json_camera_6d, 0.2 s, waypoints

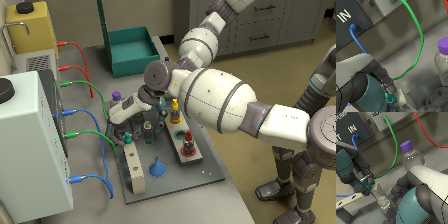R -67 62 1176, -6 95 -30, -100 -4 7, 41, tips 21 27 153, 30 89 154, 6 88 155. L -124 77 1087, 2 74 67, 96 -20 19, 23, tips 21 -37 153, 29 -80 155, 5 -81 155. Base. Camera 901, -2 -74 -67
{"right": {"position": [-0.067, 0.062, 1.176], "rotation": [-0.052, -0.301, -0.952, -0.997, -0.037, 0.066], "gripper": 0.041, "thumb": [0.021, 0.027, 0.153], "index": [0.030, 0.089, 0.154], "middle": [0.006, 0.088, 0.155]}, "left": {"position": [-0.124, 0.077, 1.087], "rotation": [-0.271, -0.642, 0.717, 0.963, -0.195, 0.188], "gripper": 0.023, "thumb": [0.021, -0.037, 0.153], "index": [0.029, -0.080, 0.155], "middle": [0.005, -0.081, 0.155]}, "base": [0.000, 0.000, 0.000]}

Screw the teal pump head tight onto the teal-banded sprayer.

{"right": {"position": [-0.067, 0.062, 1.176], "rotation": [-0.052, -0.301, -0.952, -0.997, -0.037, 0.066], "gripper": 0.015, "thumb": [0.021, 0.037, 0.153], "index": [0.030, 0.078, 0.154], "middle": [0.006, 0.077, 0.155]}, "left": {"position": [-0.123, 0.078, 1.088], "rotation": [-0.271, -0.642, 0.717, 0.962, -0.197, 0.187], "gripper": 0.018, "thumb": [0.021, -0.042, 0.153], "index": [0.029, -0.075, 0.155], "middle": [0.005, -0.081, 0.155]}, "base": [0.000, 0.000, 0.000]}
